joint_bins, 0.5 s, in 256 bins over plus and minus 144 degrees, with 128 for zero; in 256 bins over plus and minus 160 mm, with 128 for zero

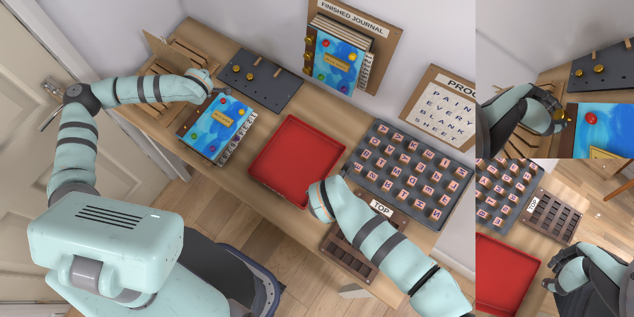R joints 104 79 -89 133 -102 82 -17, 392 -157 168, 28 65 -71, -28 -65 -70, 19, tips 12 24 104, 20 55 105, 5 56 105. L joints 68 62 -61 105 84 -116 138, 548 276 84, 0 0 -100, -73 -68 0, 16, tips 13 -25 104, 20 -54 105, 6 -54 105. Torso joints 242. Base. Camera 163 -223 1029, 24 29 -92, 54 -83 -12

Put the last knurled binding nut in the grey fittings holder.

128 128 128 128 128 128 128 63 128 128 128 128 128 128 128 128 128 130 124 131 123 124 136 110 5 128 128 128 128 128 128 128 128 128 128 128 128 128
